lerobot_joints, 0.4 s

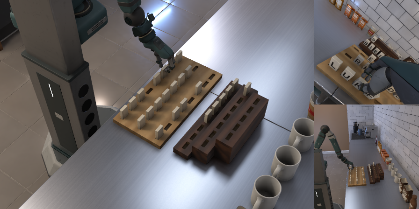R joints 87 21 143 -21 4, 96 -401 931, 4 1 -100, -1 -100 -1, 16, tips 15 31 125, 24 63 126, 6 63 125. Torso joints 685. Base. Camera -867 -1091 2099, 52 39 -76, 58 -81 -2
{"j1.pos": 87.4, "j2.pos": 21.2, "j3.pos": 143.4, "j4.pos": -21.3, "j5.pos": 4.2, "grip.pos": 17, "thumb_x.pos": 14.8, "thumb_y.pos": 31.3, "thumb_z.pos": 124.6, "index_x.pos": 23.7, "index_y.pos": 62.7, "index_z.pos": 125.6, "middle_x.pos": 6.0, "middle_y.pos": 62.7, "middle_z.pos": 125.5, "t1.pos": 684.9, "forward.pos": 0.0, "left.pos": 0.0, "turn_left.pos": 0.0}

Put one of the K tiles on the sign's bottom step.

{"j1.pos": 87.4, "j2.pos": 22.7, "j3.pos": 143.3, "j4.pos": -22.8, "j5.pos": 4.2, "grip.pos": 0, "thumb_x.pos": 14.9, "thumb_y.pos": 34.8, "thumb_z.pos": 124.7, "index_x.pos": 23.7, "index_y.pos": 54.9, "index_z.pos": 125.7, "middle_x.pos": 6.0, "middle_y.pos": 53.7, "middle_z.pos": 125.6, "t1.pos": 684.9, "forward.pos": 0.2, "left.pos": 0.0, "turn_left.pos": 0.0}
